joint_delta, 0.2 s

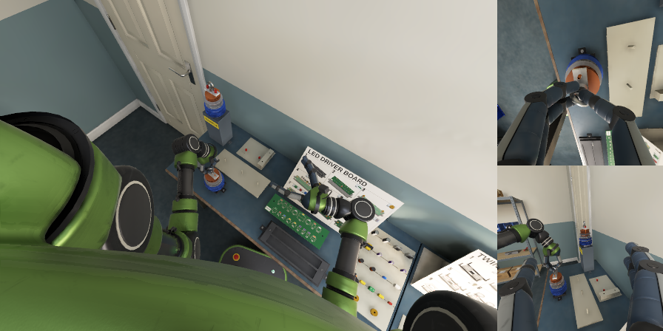R joints 4 -16 110 91 -102 4, 418 -11 398, 53 85 0, 85 -53 0, 126, tips 0 -75 146, 12 74 147, -12 74 147. L joints 24 -6 104 29 -80 121, 431 331 182, -9 5 -100, 82 -56 -10, 0, tips 0 7 143, 12 -10 146, -12 -9 146. Torso joints 839. Camera 92 22 1025, 43 15 -89, 33 -94 0

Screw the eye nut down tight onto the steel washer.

Rt500500500i500500500m500500500 L495501500499488471500t500501500i500500500m500501500
